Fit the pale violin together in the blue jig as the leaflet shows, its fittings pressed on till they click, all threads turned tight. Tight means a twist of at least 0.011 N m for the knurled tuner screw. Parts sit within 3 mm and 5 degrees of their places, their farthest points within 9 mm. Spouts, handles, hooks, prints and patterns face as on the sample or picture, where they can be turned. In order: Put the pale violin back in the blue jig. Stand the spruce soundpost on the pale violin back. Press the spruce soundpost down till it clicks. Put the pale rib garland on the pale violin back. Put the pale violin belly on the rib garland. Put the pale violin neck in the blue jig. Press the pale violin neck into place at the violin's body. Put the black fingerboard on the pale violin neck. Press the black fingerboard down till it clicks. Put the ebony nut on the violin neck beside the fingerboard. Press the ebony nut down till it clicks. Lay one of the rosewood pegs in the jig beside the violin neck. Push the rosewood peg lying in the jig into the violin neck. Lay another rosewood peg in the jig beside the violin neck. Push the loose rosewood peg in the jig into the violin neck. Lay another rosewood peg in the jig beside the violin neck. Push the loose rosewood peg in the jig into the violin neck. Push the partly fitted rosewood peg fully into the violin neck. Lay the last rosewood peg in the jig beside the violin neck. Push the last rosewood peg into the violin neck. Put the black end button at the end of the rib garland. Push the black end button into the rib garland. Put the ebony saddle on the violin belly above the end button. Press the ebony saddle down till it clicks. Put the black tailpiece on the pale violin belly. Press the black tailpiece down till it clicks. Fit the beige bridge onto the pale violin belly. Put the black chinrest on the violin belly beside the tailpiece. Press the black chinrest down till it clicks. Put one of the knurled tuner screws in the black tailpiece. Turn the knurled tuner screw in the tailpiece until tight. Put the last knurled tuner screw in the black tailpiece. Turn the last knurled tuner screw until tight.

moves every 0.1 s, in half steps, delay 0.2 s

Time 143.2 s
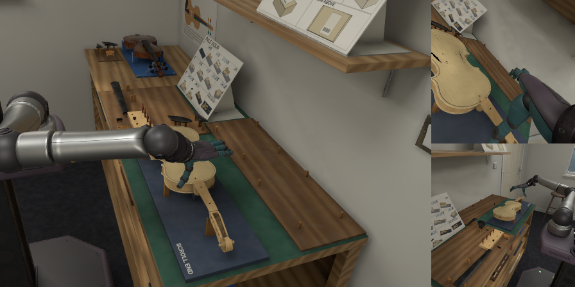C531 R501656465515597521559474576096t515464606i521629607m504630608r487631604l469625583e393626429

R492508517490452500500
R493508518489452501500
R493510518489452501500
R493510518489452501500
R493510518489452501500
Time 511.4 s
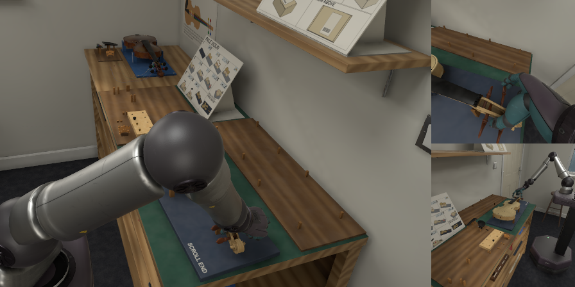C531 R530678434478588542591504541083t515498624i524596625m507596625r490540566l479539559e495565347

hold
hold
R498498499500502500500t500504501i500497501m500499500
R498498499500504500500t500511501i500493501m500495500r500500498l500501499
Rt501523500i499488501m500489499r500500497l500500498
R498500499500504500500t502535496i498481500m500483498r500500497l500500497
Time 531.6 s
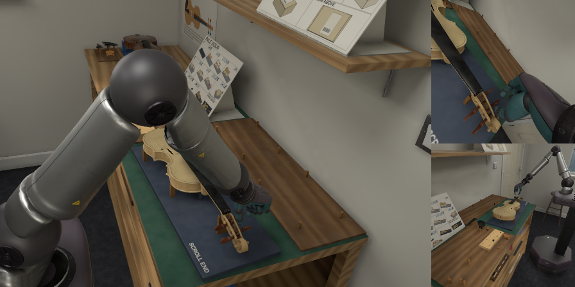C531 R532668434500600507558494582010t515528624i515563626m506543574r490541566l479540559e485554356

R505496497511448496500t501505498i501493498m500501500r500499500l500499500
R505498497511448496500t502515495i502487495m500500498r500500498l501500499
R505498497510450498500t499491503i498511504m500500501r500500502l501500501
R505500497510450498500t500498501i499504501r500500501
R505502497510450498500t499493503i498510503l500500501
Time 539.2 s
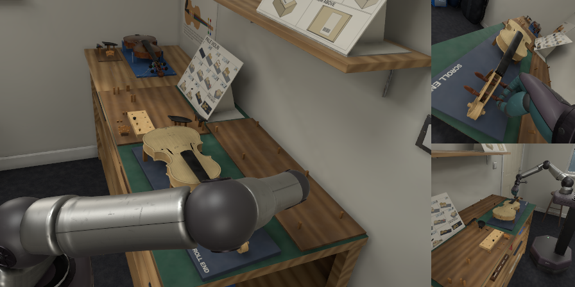C531 R536678436501600500454500589000t516537624i516554626m507545562r490543556l478541551e509589346

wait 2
R498500499t500512496i502488496
R495500496i502487495
R493500497t500513495
R491498495
R489498494
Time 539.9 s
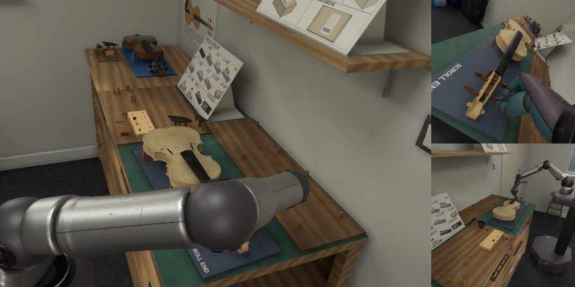C531 R536678436501600500454500589000t516538624i516553626m507545562r490543556l478541551e509589345

R489498494
R488500496
R488500496
hold
hold
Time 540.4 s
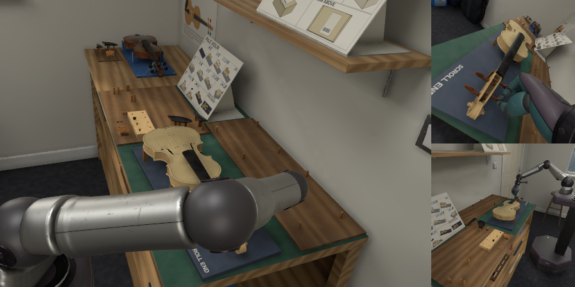C531 R534678435501600500454500589000t515538624i516554626m507545562r490543556l478541551e508588344

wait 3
R496498499t501507498i501494498
R498498499498500499500t501500500i500499500
R499498502494500495500t500498500i500502500
R499498502489500494500t500496500i499504500
R499490502488500493500
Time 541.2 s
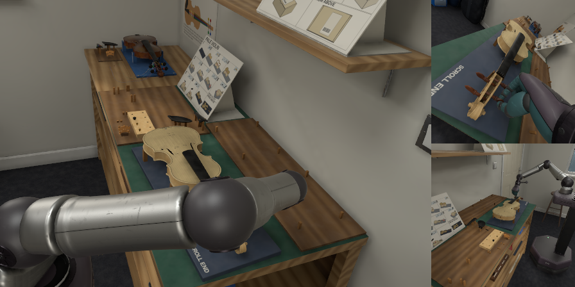C531 R534678435502600499454501589000t514536624i516555626m507545562r490543556l478541551e508587345

R500476500488500493500
R501456496489500494500t501500500i500503500m500499505r500500503l500499502
R495438491494502495500m500499504r500499503l501498505
R467436486504502488500m500499507r500498507l500499504
R434446480515502481500m500500504r500499504
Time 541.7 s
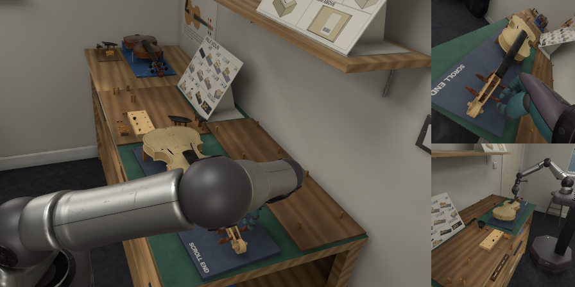C531 R534672435506599492454510588003t514534624i516560626m507544566r490542558l478540553e505580348

R402464475526500474500r500500504l500500502
R388482474530500473500m500500502r500500502
R394504476528500474500r500500502l501500502
R413522481523500478500m500500502r500500502
R445532489517500485500m499500502l500500502
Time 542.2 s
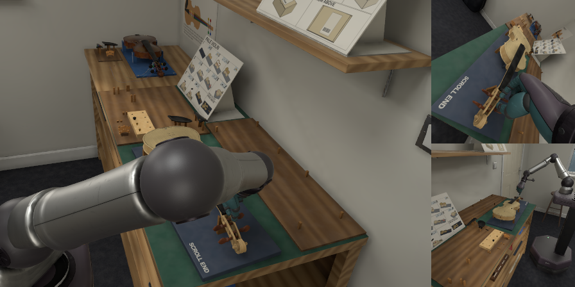C531 R518666431522597506456504590003t515534624i516560626m507543571r490541564l478540557e493568335

R470534496m499500502l500500501
R488526498m500500502r500499501
R496514499501500498500l501499501
hold
hold
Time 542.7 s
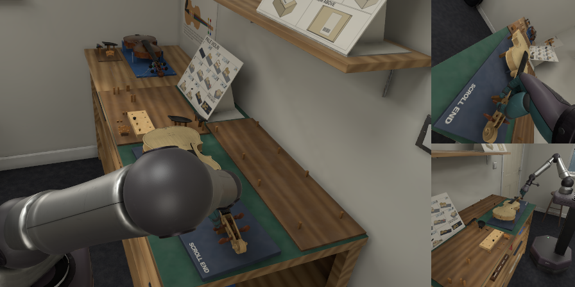C531 R512671431528595513456501590003t515534624i516560626m506543574r490540566l478539559e493570331

hold
R500508500
R504516501
R506524502
R506526502
hold
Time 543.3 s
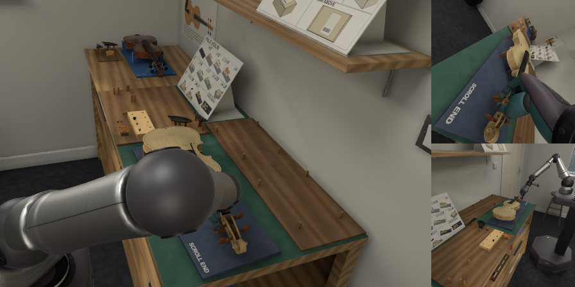C531 R512673431529595513456501590003t515534624i516560626m506543574r490540566l479539560e494571332

R502510501
hold
hold
hold
Rt500504501i500494500
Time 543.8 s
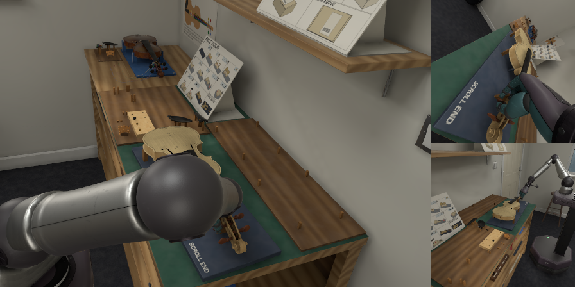C531 R513676431529595513456501590003t515534624i516560626m506543574r490540566l479539560e495572333

hold
Rt500505500i501493500
Rt500507499i501494499
Rt501506498i501494498
Rt501510496i502489495m500500497r500500497l500501498
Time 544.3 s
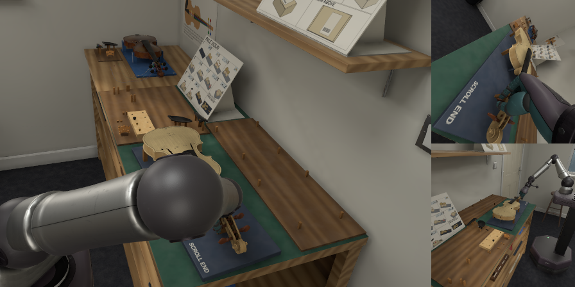C531 R513676431529595513456501590000t515537625i516555627m506543574r490540566l479539560e496572333

Rt502514495i503486494l501500497
Rm500500497r500500497l501500497
Rm500500497r500500497l501500497
Ri501487495m500500497r500500497
Rm500500497r500500497l500500498
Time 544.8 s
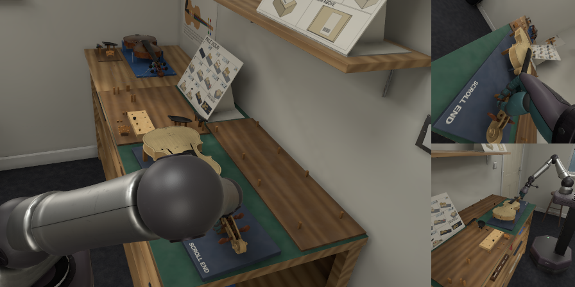C531 R513676431529595513456501590000t515538624i518554626m506544570r490540562l479539556e496572333

Rm500500497r500500497l500500498
hold
Rm500500497r500501498l500501498
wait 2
R497498497m500501498r500501499l500501499
R494498498
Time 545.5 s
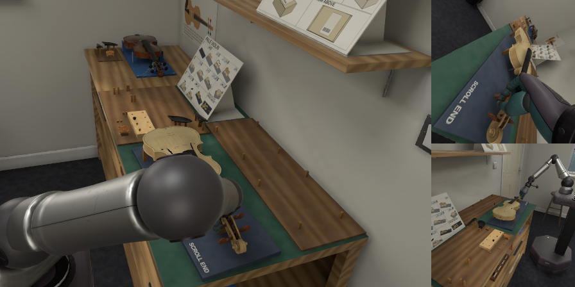C531 R513676431529595513456501590000t515538624i517554626m507544564r490541558l478541552e496572333

R493498497
R491498495r499501499l500501499
R491498495
R491500495t504513495r500501499
hold
R493500497
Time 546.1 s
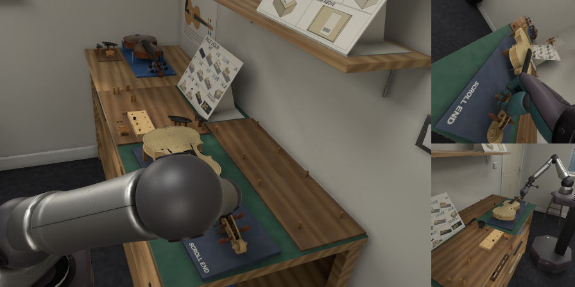C531 R513676431529595513456501590000t514538624i517554626m507545563r490542556l478542551e495572333

hold
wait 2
R497498500
R500498500
R502498501t505513496r499501500
R503498503
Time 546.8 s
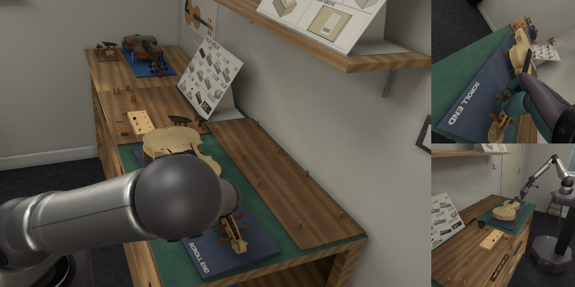C531 R512676430529595513456501590000t515539624i517554626m507545563r490542556l478542551e495572333

hold
hold
hold
hold
hold
R503500500t504515495i502485494
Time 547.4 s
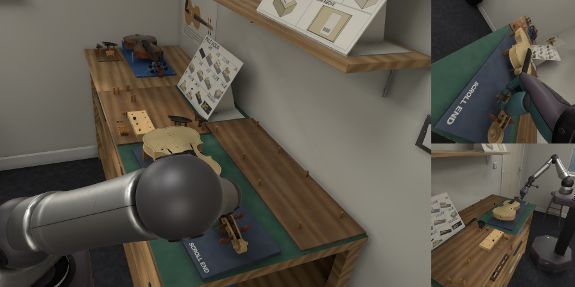C531 R513676431529595513456501590000t516539624i518554626m507545563r490543556l478542551e495572333

R504500501t504515494i502484493
R506500502
hold
R505498504
hold
R503498503
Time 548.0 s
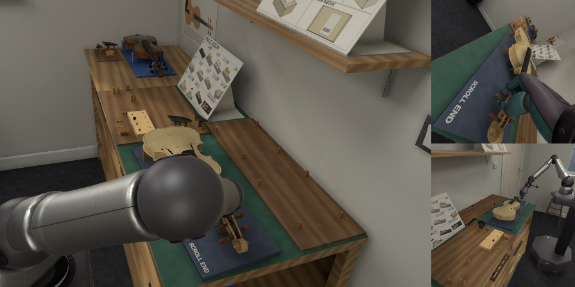C531 R514676431529595513456501590000t517539624i520553626m507545563r490543556l478542551e496573333

hold
R502500501501502498500
hold
hold
R502498501500500500500
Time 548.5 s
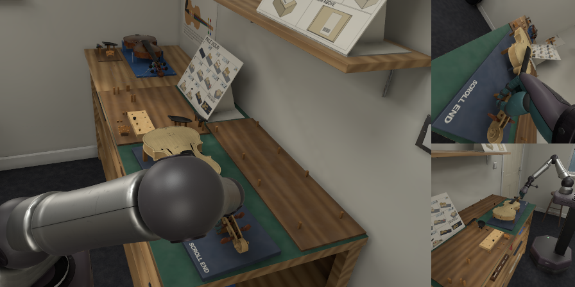C531 R514676431529595513457501590000t518538624i520553626m507545563r490543556l478542551e496573333

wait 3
R499500502
R497500503
hold
R495500503
R493498505t503516494
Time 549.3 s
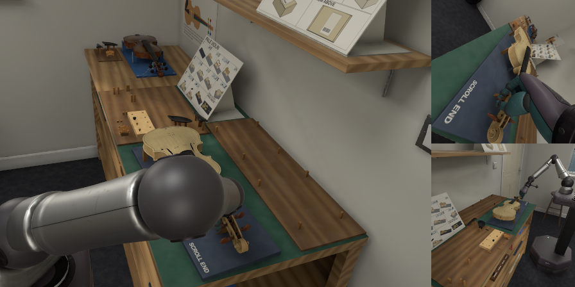C531 R514676432529595513457501590000t518538624i520553625m507545563r490543556l478542551e496573334

R492498504
R492500504
R492500504
hold
Rt504516494i499484493
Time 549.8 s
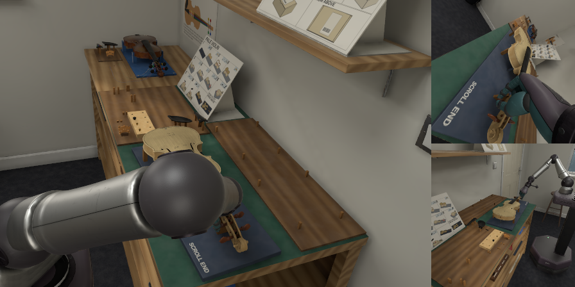C531 R513676432529595513457501590000t517538624i520553625m507545563r490543556l478542551e496572334

hold
Rt505516494i501486494
hold
hold
R498498499
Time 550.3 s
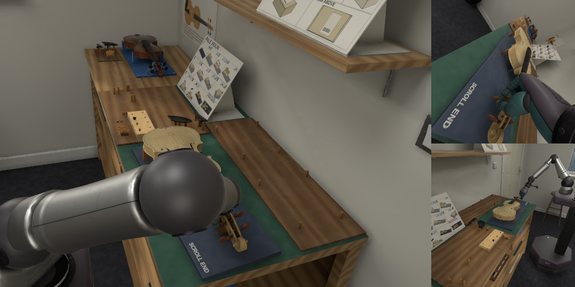C531 R513676433529595513457501590000t518538624i516553625m507545563r490543556l478542551e496572335

R497498497
R495498496
Rt503516494
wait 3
Rt501508498i501493498
Rt501500500i500499500
Rt500498500i500502500
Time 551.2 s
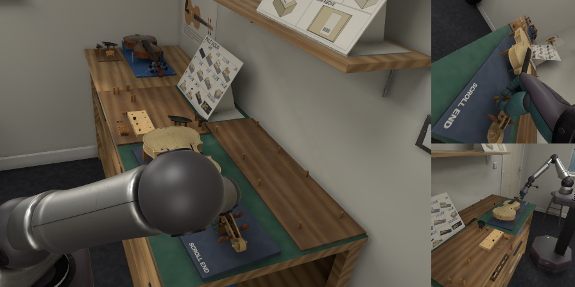C531 R512676432529595513457501590000t518538624i516554625m507545563r490543556l478542551e496572334

Rt500496500i499504500
Rt499495499i499506499m500500502r500499502l500499501
Rt498496500i499506500m500497504r500500504l501497503
Rt498498500m500499507r500499503l500499504
Rm500500504r500498506l500499503
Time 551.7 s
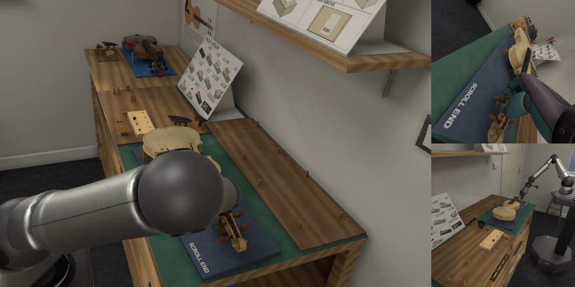C531 R512676432529595513457501590003t517533624i516558625m507544564r490542557l478541551e496572334

Rm500500503l501499505
Rm500500502r500499505
R497492497r500500502l501500504
R493480497m500500502r500500502l500500502
R491466495502506501500t500495500i500505500m500500502
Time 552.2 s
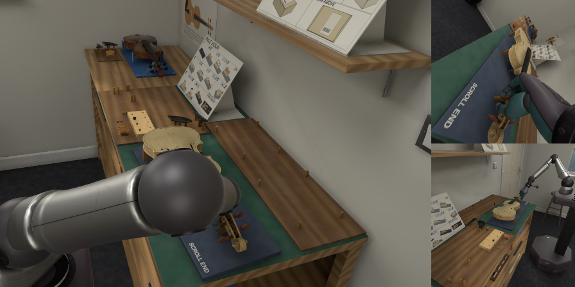C531 R512676432529595513457501590005t516532624i515562626m507543570r490540565l479539559e496572334

R490456497502518504500m499500502
R493454499502532507500m499500502
R499462502504542508500m500501502
R503468503502546510500
R505474504504548511500
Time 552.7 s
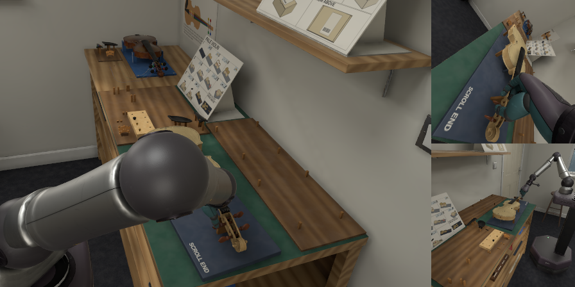C531 R511668432528596510470499595012t516527624i515566626m506543574r490540566l478539560e489563335

R507476503504550511500
R505476504505550509500
R507476503505550509500
R507476503504550508500
R507476503505552509500
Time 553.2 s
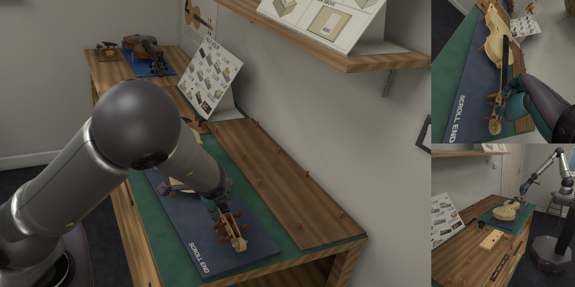C531 R512664433523597504503495600013t516527624i515567626m507544574r490540566l478539560e480552344

R506476502504552511500
R506476502504550511500
R507476503502550510500
R507476503504550508500
R507474503504550508500
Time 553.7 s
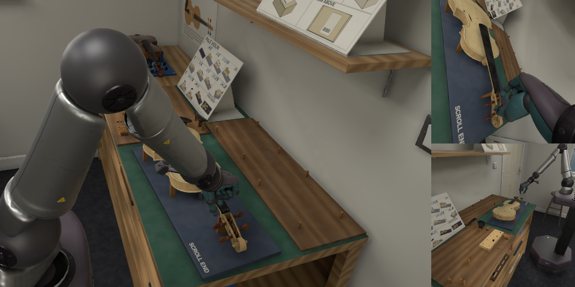C531 R514660433516599500538494592013t516527624i515567626m507544574r490540566l478539560e468543357

R506474502504548508500
R507476501504544508500
R507478501505540507500
R507480501503538505500
R506480499503536505500
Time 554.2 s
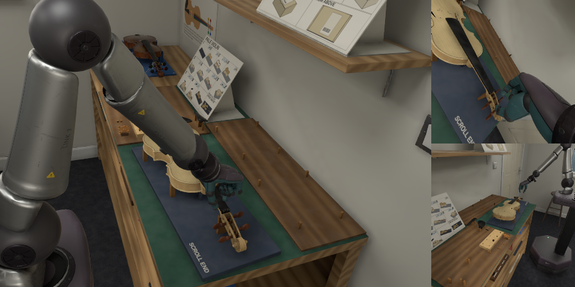C531 R515656434509600498566495575013t516527624i515567626m507544574r490540566l478539560e454538373

R504480501502536507500
R504480501502536507500e437502562
R507480501504540508500
R508480499502540507500
R508480499502540507500
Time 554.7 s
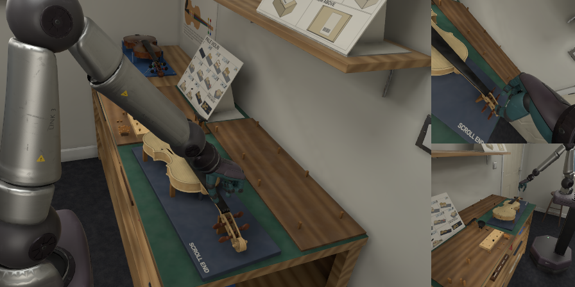C531 R516652435504600499583498556013t516527624i515567626m507544574r490540566l478539560e441537385

R506482499502532504500
hold
hold
hold
hold
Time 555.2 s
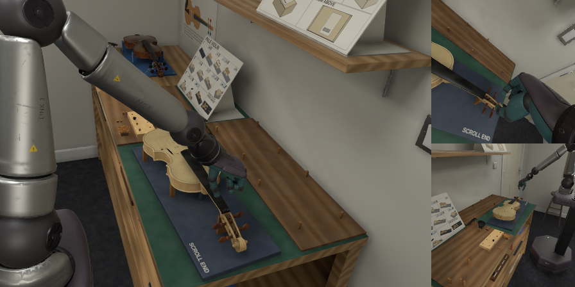C531 R517650435500600500592500539013t516527624i515567626m507544574r490540566l478539560e433539393

hold
Rt499500500
Rt499496501i500505501m499500504
Rt499484502i501518502m499503520
Rt500471501i504529501m498523542
Rt501467498i504530498m499554544
